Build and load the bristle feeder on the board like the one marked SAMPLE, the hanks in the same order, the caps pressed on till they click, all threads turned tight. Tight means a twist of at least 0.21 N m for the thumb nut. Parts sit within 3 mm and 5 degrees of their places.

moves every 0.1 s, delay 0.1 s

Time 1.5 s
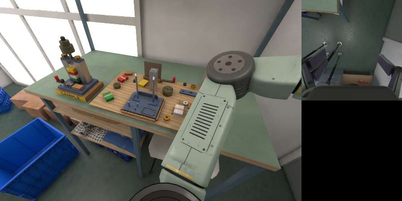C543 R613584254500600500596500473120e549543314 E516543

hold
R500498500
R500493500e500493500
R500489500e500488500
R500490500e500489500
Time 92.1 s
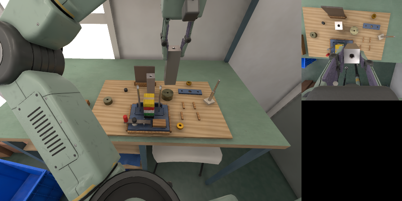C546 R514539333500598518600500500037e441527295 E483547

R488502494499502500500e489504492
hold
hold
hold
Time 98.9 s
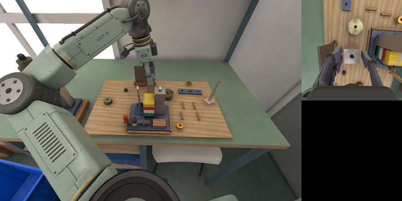C546 R500582360518598501504500400046e429553300 E483547

R500500500500500500460
R500500500500500500462
hold
hold
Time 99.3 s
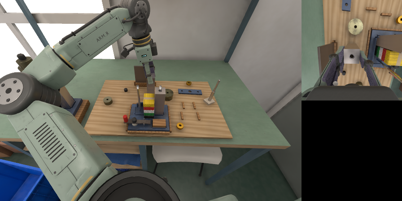C546 R500582360518598501504500400037e429553300 E483547

hold
hold
hold
R500496500
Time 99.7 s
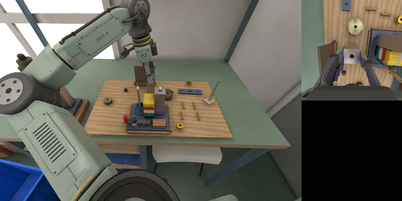C546 R500582360518598501504500400037e429553300 E483547

R500491499500498500500
R498481495500491500500
R496472490500483500500
R492466481500475500500e494473476
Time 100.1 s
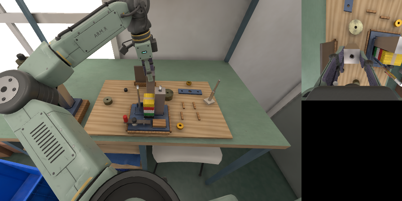C546 R499574358517598503517500402037e429549297 E483547

R488466475500469500500e491469467
R487464478500465500500e495468467
R488462485500464500500e501469473
R490461489500464500500e505477484
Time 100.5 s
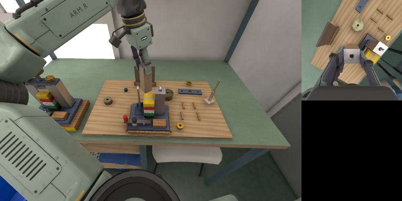C546 R494559349513598512563501422037e427535284 E483547

R492459489500464500500e508478488
R493460486500464500500e508480490
R495464481500466500500e508479485
R495473476500470500500
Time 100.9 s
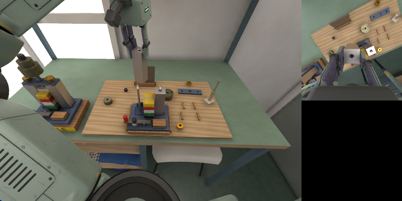C546 R491542342506598517594500465037e430526278 E483547

R496485473500475500500e500487478
R497495474500480500500e495495482
R498502479499486500500
R499503488499493499500
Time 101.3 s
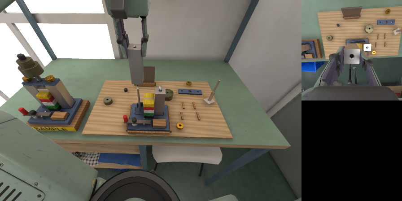C546 R490540332500598518600501495037e429523270 E483547

hold
R500499500500500500500
hold
R500500500
